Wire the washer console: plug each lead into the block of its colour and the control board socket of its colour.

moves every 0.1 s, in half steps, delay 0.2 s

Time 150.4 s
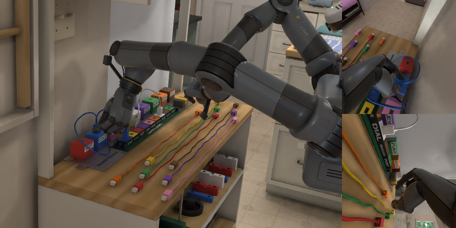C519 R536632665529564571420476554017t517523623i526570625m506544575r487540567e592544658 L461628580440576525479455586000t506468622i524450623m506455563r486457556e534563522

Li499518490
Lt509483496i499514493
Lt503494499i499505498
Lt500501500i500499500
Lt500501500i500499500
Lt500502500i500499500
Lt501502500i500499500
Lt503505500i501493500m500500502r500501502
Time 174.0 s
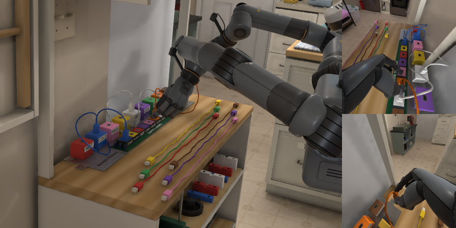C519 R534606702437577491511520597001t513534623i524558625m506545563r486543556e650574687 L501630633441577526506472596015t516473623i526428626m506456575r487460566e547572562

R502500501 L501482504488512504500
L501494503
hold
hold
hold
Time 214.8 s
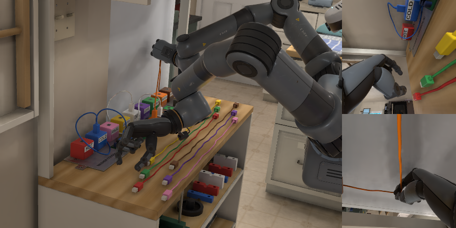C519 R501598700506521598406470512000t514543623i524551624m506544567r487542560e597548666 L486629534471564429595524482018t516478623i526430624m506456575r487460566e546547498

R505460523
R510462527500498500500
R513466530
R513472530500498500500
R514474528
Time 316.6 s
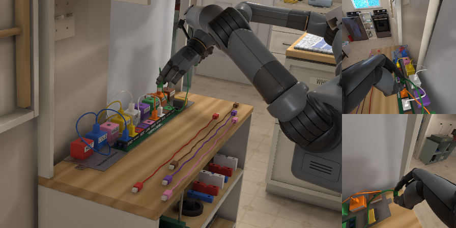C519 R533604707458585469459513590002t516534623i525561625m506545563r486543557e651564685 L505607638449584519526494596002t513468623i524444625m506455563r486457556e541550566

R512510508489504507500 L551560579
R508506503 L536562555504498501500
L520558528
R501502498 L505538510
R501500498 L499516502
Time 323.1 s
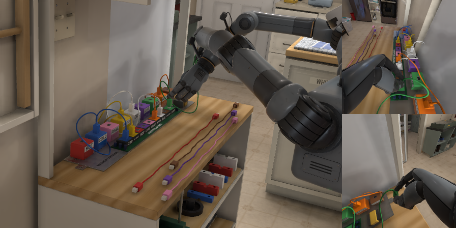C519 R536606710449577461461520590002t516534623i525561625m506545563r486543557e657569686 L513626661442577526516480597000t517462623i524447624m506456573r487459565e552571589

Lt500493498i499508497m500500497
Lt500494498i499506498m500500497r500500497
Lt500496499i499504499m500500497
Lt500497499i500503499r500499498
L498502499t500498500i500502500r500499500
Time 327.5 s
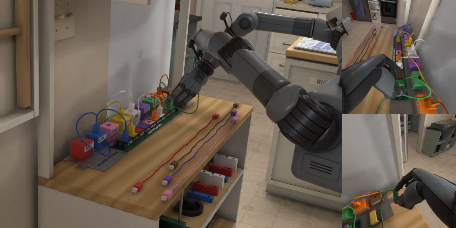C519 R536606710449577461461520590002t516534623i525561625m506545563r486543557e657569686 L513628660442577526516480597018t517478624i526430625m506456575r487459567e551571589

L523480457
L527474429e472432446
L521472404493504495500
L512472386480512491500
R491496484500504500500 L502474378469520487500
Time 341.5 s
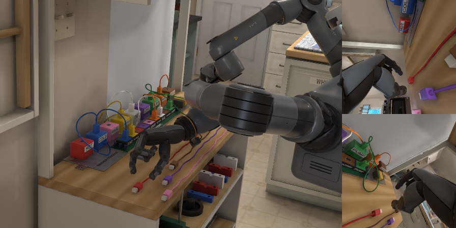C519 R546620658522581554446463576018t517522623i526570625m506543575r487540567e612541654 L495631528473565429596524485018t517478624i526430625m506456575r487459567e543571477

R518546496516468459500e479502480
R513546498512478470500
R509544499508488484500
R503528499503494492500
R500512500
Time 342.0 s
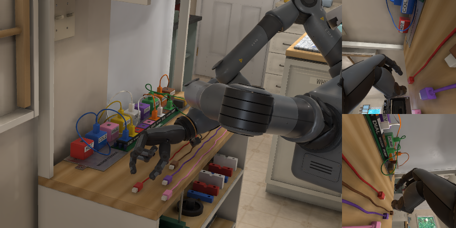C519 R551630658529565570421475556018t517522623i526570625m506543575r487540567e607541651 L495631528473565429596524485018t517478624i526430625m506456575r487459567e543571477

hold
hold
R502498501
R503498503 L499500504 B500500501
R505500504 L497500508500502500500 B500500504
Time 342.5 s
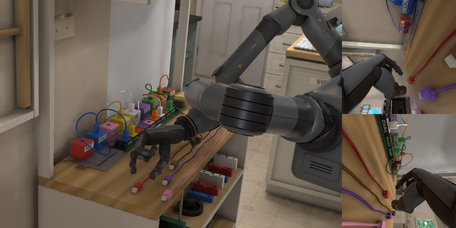C519 R551633658529564571420476555018t517522623i526570625m506543575r487540567e605543650 L495631528473565429596524485018t517478624i526430625m506456575r487459567e543571477

R507500505500502500500 L499500510 B500500509
R507500505 L499498508 B500500514
R508500507500502500500 L497498509500502500500 B500500518
R511500510500504500500 L496500518499504502500 B500500520
R517498517500506500500 L495500526499506502500 B500500521
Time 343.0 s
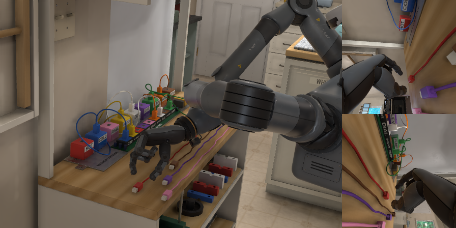C519 R549633657528565571418476553018t517522623i526570625m506543575r487540567e603543650 L495631526475565428596524488018t517478624i526430625m506456575r487459567e544568476

R522500521500508500500 L493500532500506500500e479470535 B500500521
R526500524500508500500 L492500535500508500500 B500500521
R526500524500508500500 L491498537500508500500 B500500520
R524500523500508500500 L491500537500508500500 B500500518
R522500521500508500500 L490500535500508500500 B500500516
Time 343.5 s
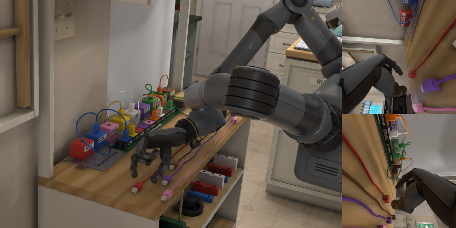C519 R547633655527565572418476552018t517522623i526570625m506543575r487540567e600542650 L496631523475564427596524489018t517478624i526430625m506456575r487459567e545562478

R522500521500506500500 L491500531500506500500 B500500513
R519498517500506500500 L493498527500506500500 B500500510
R516498514 L496500524 B500500505
R514500513500504500500 L497500520500504500500
R511500512500504500500 L496498518500504500500
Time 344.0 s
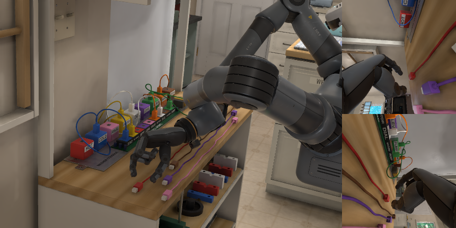C519 R548632656527565571418476553018t517522623i526570625m506543575r487540567e598541652 L495631525475564427596524488018t517478624i526430625m506456575r487459567e544558481

R508500507 L498498512
R506500502 L498500506
R502500501
hold
hold
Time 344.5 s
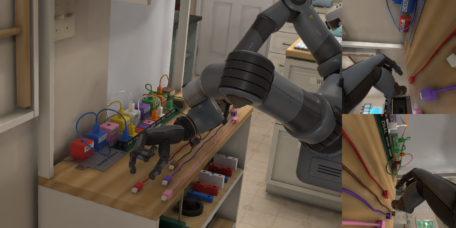C519 R551633658529565571419476554018t517522623i526570625m506543575r487540567e600541653 L495631528473564428596524486018t517478624i526430625m506456575r487459567e542557484

R498516499500502500500t500501500i500499500 L499516497500504500500t500497500i500503500
R499532497t500505500i499495500 L495530496500506500500t500494500i499506500
R499536497 L495536496500506500500i499506500
R498530499t500504500i500495500 L496532499t500495500i499506500
R500520500t500504500i499495500 L500518500t500496500i499506500
R502508501500502500500i500495500 L502506501t500496500i499507500
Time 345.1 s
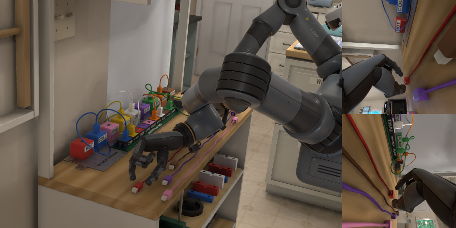C519 R550639658529564571420476555012t517526623i525566625m506543575r487540567e595545652 L494637528471564429596524482010t517472624i525436625m506456575r487459567e540559486

R502504501t501503500i499495500 Lt500495500i499507500
R499502502500500500500t501504500i499495500 Lt501500500i500503499
Ri499495500 Lt501496499i499506498r500500499
Rt502500500i500497499 Lt501492497i499509496m500500497r500500497
R500502500t502503499i500495498m500500499r500500499 Lt502492498
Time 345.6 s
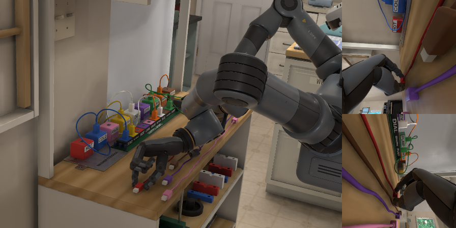C519 R551640658530564570420476556005t515530623i525560625m506543575r487540567e594545652 L494639528471564429595524482004t516469624i525441626m506456575r487459567e540559486

Rt502508498i499492497m500500497r500500497 Lt502496499i500505498m500500497r500500497
R500496500t502511497i499489496 L500496500t502495499i500506498m500500497r500500497
R496468501499502502500t504518495i499484493m500500497r500500497 L497468503503500499500t502491498i499509497m500500497r500500497
R489434500498506506500t503517495m500500497r500500497 L491436507508498501500m500500497r500500497
R473406499493514521500t503510497i499490496m500500497r500500497 L478408514520490503500t501490497i499510496m500500497r500500497
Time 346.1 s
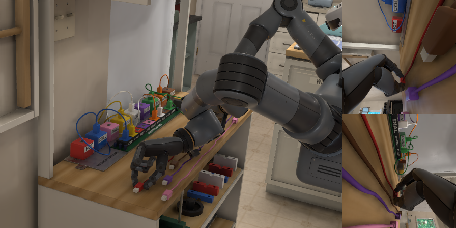C519 R550640658530564570420476556003t515531623i524557625m506543572r487540564e595544652 L494638528471564429596524482003t516469623i524442625m506456570r487459562e541559484

R454394499486524533500t503507498i499493497m500500497r500500497 L466396520532482505500m500500497
R436402497484532541500m500500497r500500497 L453406524542478506500m500500497r500499498
R424418493482534545500t503508498m500500497 L447422524545476505500
R422436486482534545500t503509498i499491497m500500497r500501498 L446438521547476506500t503490498i499510497m500499498r500499498
R425450478482534545500t503511497i499489496m500500497r500501498 L449452518546476508500i499511496r500499499
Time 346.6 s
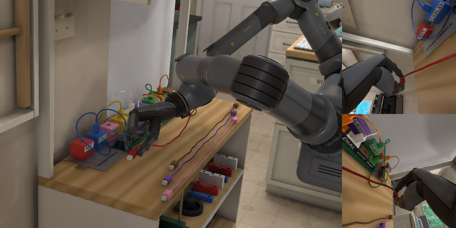C519 R541617657525577559437466570003t515531623i524557624m506544568r487540560e604539654 L487616532476578442596529499003t515468623i524442625m506456566r487459558e547558478

R430462471482534547500t503513496i499487495m500501498 L454464511546476508500t504487496i499513495r500499499
R433470466482534547500t503515495i499485494m500501498r500501499 L457470508546476508500t504485496i499515494
R437476461484534547500t504517495i499483493 L462478506546476508500t504483495i499517493m500500499e504502495
R440482454484534547500t504519494i498481492r500501499 L466484501546478508500t504482494i498519492e507504492
R446490449482534547500r500501499 L469490498546478508500t504480493i498521491
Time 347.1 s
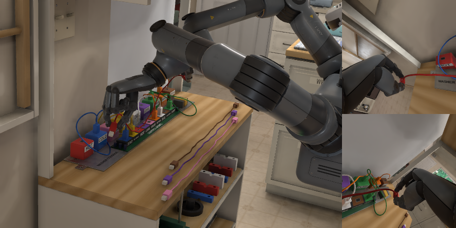C519 R520605650506592538480463591002t515532623i524557624m506544564r487541557e596541649 L474604537480595476590527533003t515468623i524442625m506455564r486457557e548558478

R450496444482532547500 L472496495546476508500t505482494i499519492
R454504437482532547500t506518494e465518460 L478500490547476506500t505484495i499517493
R458508432482534547500 L482502490547476506500t505490497i499510496
R462514425482534547500 L488506487546476508500t504491498
R468522421482534547500 L490510486544476507500t504491498
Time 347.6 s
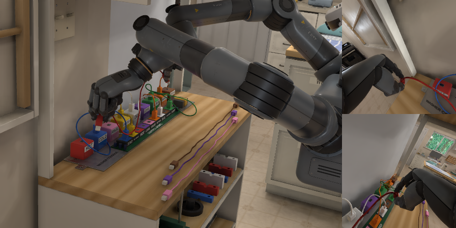C519 R504603635476594525524481595001t513533623i524557625m506545563r486543556e586547639 L466602538476596514579511560002t515468623i524443625m506455563r486457557e550561474

R475532415482534547500 L495514483545478505500
R480544412482532545500 L501514485545478505500
R485562414486522533500 L505514487532484505500
R490576426492512518500 L506512489518490502500
R495574454495506509500 L504508495508496501500
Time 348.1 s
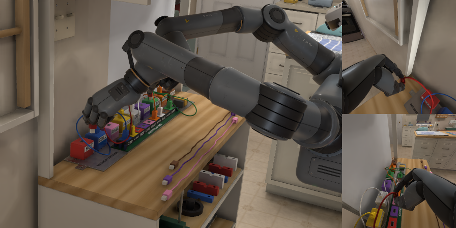C519 R495611611445580523557516581002t514533623i524557625m506545563r486543556e576557625 L463604535463580548563484576004t516469624i524443625m506455563r486457557e557569464

R498560480t507515495i499484493
R499532496t506509498i499490496
Rt505507498i499492497
hold
hold
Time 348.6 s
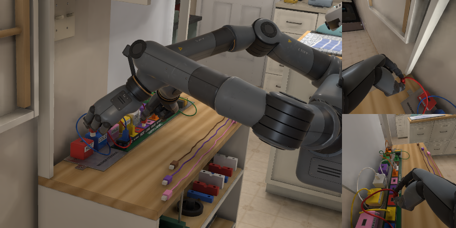C519 R493626602441577524559521578003t516532623i524557625m506545563r486543556e572563620 L464606534461577551561480577004t516469624i524443625m506455563r486457557e558570463

R502500501
hold
R499500502
R489506507504498499500 Lt503489497i499509497
R479514512507498498500
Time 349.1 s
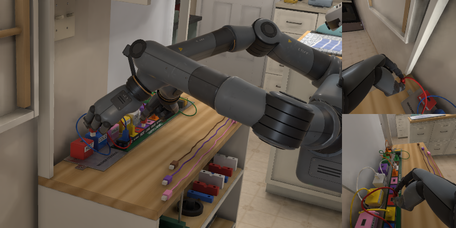C519 R494626602441577523559521578003t516531623i524557625m506545563r486543556e572563621 L464606534461577551561480577004t516469624i524443625m506455563r486457557e558570463

R480518510505498498500
R487516508
R494512504
R497506503t501508498i499492497
R499506502
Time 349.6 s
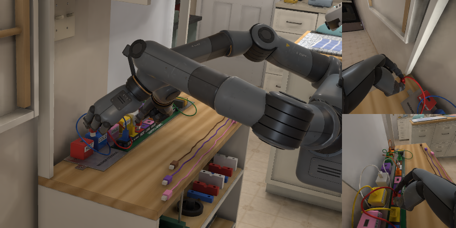C519 R490630604442577525558518579003t516531623i524557625m506545563r486543556e571567619 L464606534461577551561480577003t516468623i524442625m506455563r486457557e558570463

R502508501500502500500
R502508501497502501500
R501508503493504502500t502510498i499491497
R498510499497504501500t502512497i499489496
R496512499503504499500t502514496i499487495
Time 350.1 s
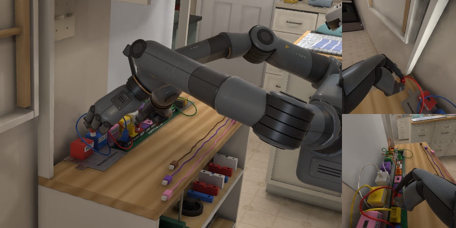C519 R490631604442577525559519579003t516531623i524557625m506545563r486543556e570568619 L464606534461577551561480577003t516468623i524442625m506455563r486457557e558570463

R497512501498502499500t502516495i499485493
R499508504490500503500t503518495i499484493
R501506503493500502500t503520494i498482492
R502502501501500498500
R501502498503500497500
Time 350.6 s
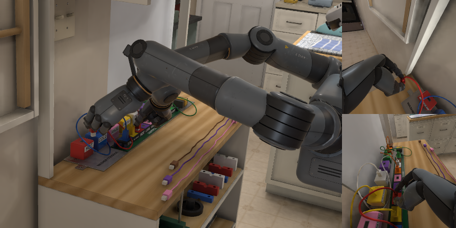C519 R489632605441577524561523576002t515531623i524556624m506545563r486543556e570568620 L464606534461577551561480577003t516468623i524442625m506455563r486457557e558570463

hold
hold
hold
R500502500t502510497i499491496 L500500500
R500500500t500501500i500501500
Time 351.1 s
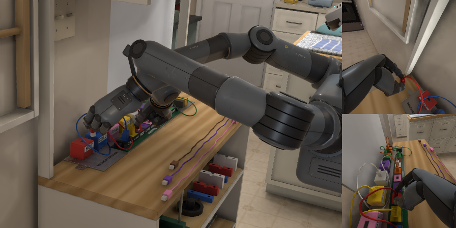C519 R489632604441577525561522576002t515532623i524557624m506545563r486543556e570568619 L464606534461577551561480577003t516468623i524442625m506455563r486457557e558570463

R500498500501498498500t500499500
R500496500t500498500i500501500
R498490499501498498500t500498500i500501500
R498484499t500498500i500502500
R499480497500498500500
R499480497500498500500t501500500
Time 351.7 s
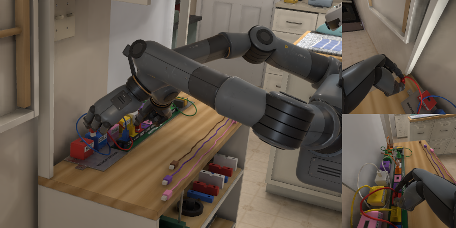C519 R489631604442578524560521577006t514530623i525560625m506545563r486543556e570568619 L464606534461577551561480577003t516468623i524442625m506455563r486457557e558570463

R498488499500498500500i500502500m500499504r500499503
Rt502500500i500502500m500500506r500498506
Ri500502500m500501507r500497507
Rm500500506r500499506
Ri500501500m500500505r500500504
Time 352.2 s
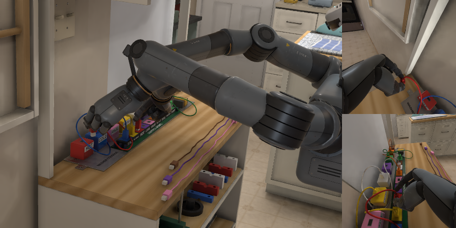C519 R489627604442578523559521578008t515529623i525562625m506544567r487541559e571567619 L464606534461577551561480577003t516468623i524442625m506455563r486457557e558570463

Rm500499504r500501503
Rr500500502
R501498498
hold
hold
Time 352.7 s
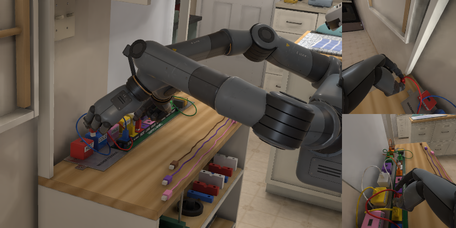C519 R489627604442578523559521578008t516529623i525564625m506544575r487540566e571567619 L464606534461577551561480577003t516468623i524442625m506455563r486457557e558570463

R500500500
hold
Rt501504500i500495500
R501500503
Ri499495500
Rt500503500i500496500
R500500500t500503500i500497500
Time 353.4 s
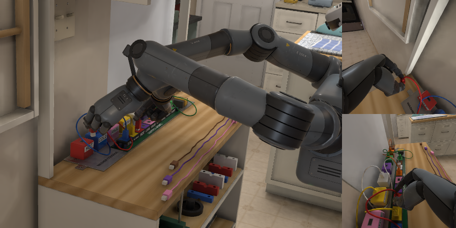C519 R489627604442578523559521578002t517532623i525559625m506544575r487540567e571567619 L464606534461577551561480577003t516468623i524442625m506455563r486457557e558570463

hold
Rt500499500
Rt500505499i499493498m500500499r500500499
Rt500500501i500499500m500501500r500501500
Rt500504499i499495498r500501500
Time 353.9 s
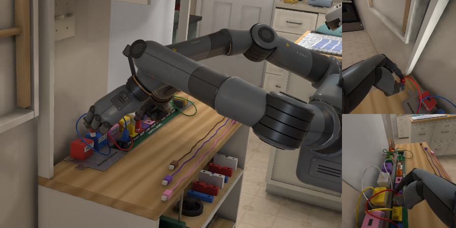C519 R489627604442578523559521578000t517535623i524556625m506544575r487540567e571567619 L464606534461577551561480577003t516468623i524442625m506455563r486457557e558570463

Rt501511496i499488495m500500497r500500497
Rt501512496i499487495r500500497
Rt501507498i500492497m500500497r500500497
Rt501504499i500496499m500500497r500500497
Rt501503499i500498499m500500497
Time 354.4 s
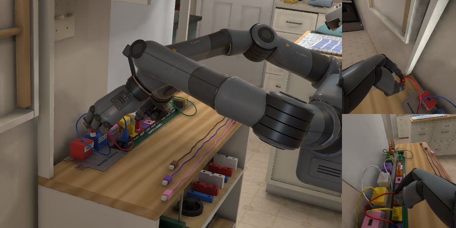C519 R489627604442578523559521578000t517537623i524551624m506544572r487541564e571567619 L464606534461577551561480577003t516468623i524442625m506455563r486457557e558570463

Rt501502500m500500497r500500497
Ri500499500r500501499
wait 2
Ri500497499m500500501
R502502501i500498499r500500501
R503504503i500499500m500500502
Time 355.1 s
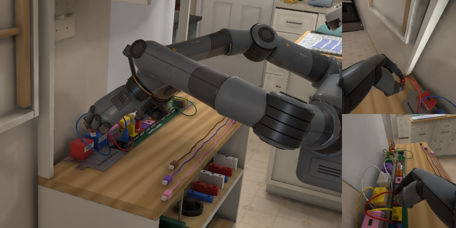C519 R489627604442578523559521578000t517537623i524552624m506544568r487542560e571567619 L464606534461577551561480577003t516468623i524442625m506455563r486457557e558570463

R503506503t500501500r500499502
R501506503m500500502
R499508502r500499502
R498514499m500500502
R498518499
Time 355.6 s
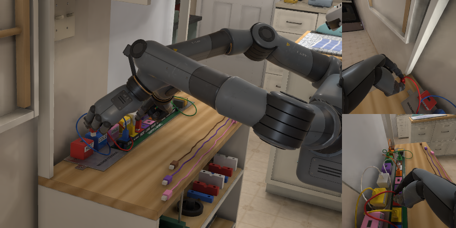C519 R489627604441578524559521578000t517536624i524551625m506544571r487541563e571566620 L464606534461577551561480577003t516468623i524442625m506455563r486457557e558570463

R496522499r500500501
R496522501
R497526503m500500501
R497528503
R499524502
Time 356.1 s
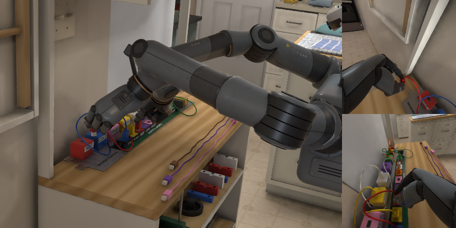C519 R489630605441577524559521578000t517535624i524551625m506544572r487540564e570568619 L464605534461577551561480577003t516468623i524442625m506455563r486457557e558570463

R502524501r500500501
R503524497
R502524494
R498524493
R498516493
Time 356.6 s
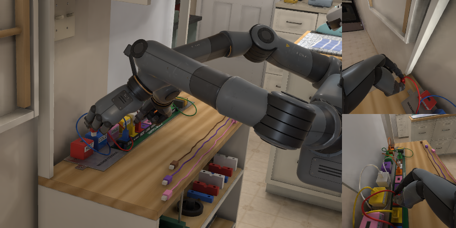C519 R489630605440576524559521578000t517533624i524550624m506544573r487540565e571568620 L464606534461577551561480577003t516468623i524442625m506455563r486457557e558570463

R499504496
R501498498
R501498498
hold
hold
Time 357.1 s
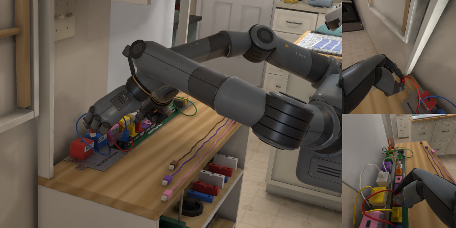C519 R489629605442578524559521578000t517535624i524553625m506544573r487540565e571567620 L464606534461577551561480577003t516468623i524442625m506455563r486457557e558570463

hold
Rt500501500i500499500
Rt500496500i501507501m500500501r500500501
Rt500489500i501514500m500500502
Rt500488499i502516499r500500501
Ri501511499r500500501
hold
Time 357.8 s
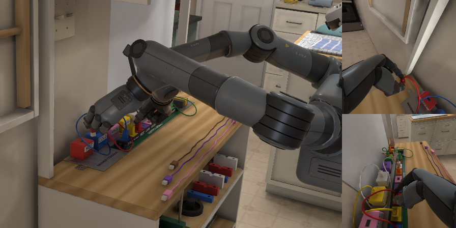C519 R489629604442578523559521578007t517529624i525562625m506544574r487540566e571567619 L464606534461577551561480577003t516468623i524442625m506455563r486457557e558570463

Rt500498500
hold
hold
R502498501
R502496501
R502492501
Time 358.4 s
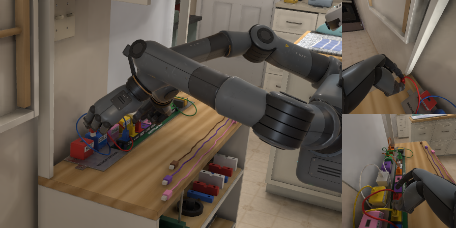C519 R489629604442578523559520578018t517522623i526570625m506544575r487540567e571567619 L464606534461577551561480577003t516468623i524442625m506455563r486457557e558570463

R511488500
R528484499
R547478510 L501496515500496500500
R569474528e533442552 L499490538500490500500
R580470551503494491500 L497490564498478499500
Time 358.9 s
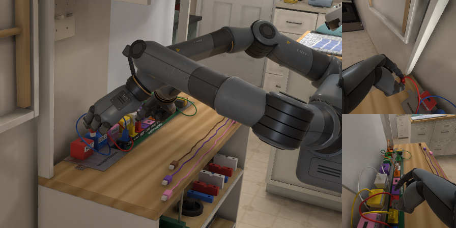C519 R493626604442578523559521578018t517522623i526570625m506544575r487540567e572564621 L464606534461577551561480577003t516468623i524442625m506455563r486457557e558570463

R585470572510484476500 L494492585497466501500e436440586
R581474583514474465500 L490504590497456501500i499511496
R575478590517470457500 L486518582498450499500t503487496i499513495
R566480591520468456500 L487540567500454500500t503485496i499515494
R558484588520468456500 L489560549500466500500t503483495i498517493
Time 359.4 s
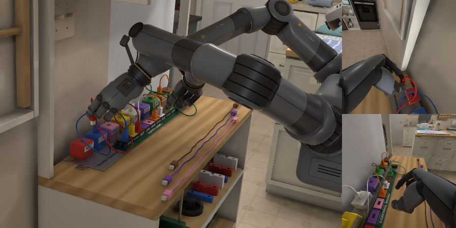C519 R516618623455586522546502589018t517522623i526570625m506544575r487540567e587547643 L461606555447577535532480593003t516468623i524442625m506455563r486457557e541556488

R554486587520468456500 L492564529499480502500t504481494i499519492
R550490587520468454500 L496554511499490502500t504484495i499517493
R546492588520468456500 L499536502t504486496i499515494
R541494589520468456500e551486535 L500516500t504491498i499510497
R539498590520468456500e552490533 L501504503501502498500
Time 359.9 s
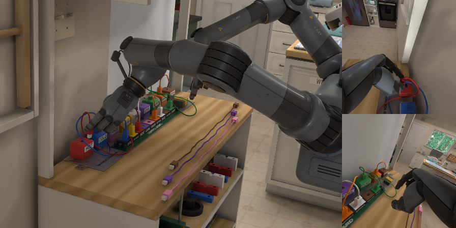C519 R530616645481594527515475596018t517522623i526570625m506544575r487540567e599543654 L459620562442577525515480597002t515468623i524442625m506455563r486457557e533557502

R537500587519468458500e551494530 Li499510496
R534502586519468458500
R529504586519468458500
R527508586519468458500
R525512585519468458500e545516535
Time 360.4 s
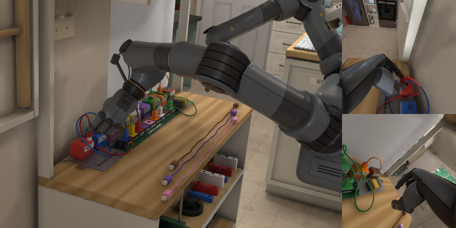C519 R541616669507591542472461588018t517522623i526570625m506544575r487540567e613541664 L459621563442578525515480597003t517468624i524442625m506455563r486457557e532558502

R522516582519466458500e543528540
R519518579519466458500e543540547
R515520571518468460500e541544546
R512524562516470461500e534538535
R509526546513476469500e525532526
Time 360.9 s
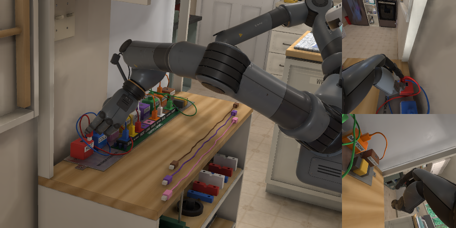C519 R547620694524574563430468564018t517522623i526570625m506544575r487540567e627549677 L459621563442578525515480597003t517468624i524442625m506455563r486457557e532558502

R506526532509484480500e512526519
R504520518505492491500
hold
R500502500
R500500500500500500500
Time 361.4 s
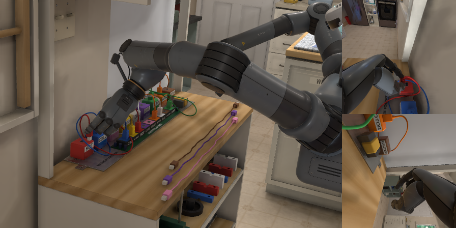C519 R549625702527564572418476552018t517522623i526570625m506544575r487540567e630554681 L459621563442578525515480597003t517468624i524442625m506455563r486457557e532558502

R500500500
L493498502501500503500
L482494504
L477496507501500504500
L481504506
